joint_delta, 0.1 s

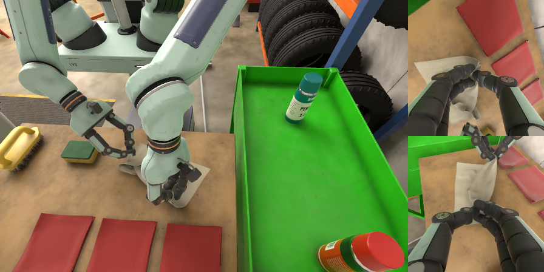R joints -56 63 -41 113 103 51 -61, 573 175 855, 30 64 -71, 91 -42 0, 0, tips 0 -3 173, 15 4 177, -15 4 176. L joints 37 50 45 87 137 -65 16, 702 323 871, 19 -8 -98, 85 -49 21, 0, tips 0 3 176, 15 -11 180, -15 -14 174. Torso joints 490. Camera 872 433 1345, -60 -6 -80, -8 100 -2

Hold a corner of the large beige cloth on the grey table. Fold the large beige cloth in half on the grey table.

R463503507538554500470500t500520488i500482491m500482491 L500500500501500500500500t500474484i500530486m500506498
